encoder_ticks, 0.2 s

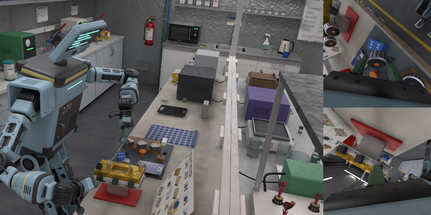R joints 10 55 5 86 126 -80 52, 406 -393 114, 28 91 -32, -77 0 -64, 0. L joints 96 41 -104 122 66 -43 115, 392 40 109, 20 -55 -81, -38 72 -58, 54. Torso joints 500. Base. Camera 846 -1487 953, -16 92 -37, 98 20 9
2167,2675,2105,3032,3477,1141,2636,0,3140,2515,870,3441,2795,1556,3361,54,500,0,0,2048

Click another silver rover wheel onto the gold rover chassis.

2166,2675,2106,3033,3477,1141,2637,0,3084,2486,912,3412,2775,1606,3432,44,500,0,0,2048
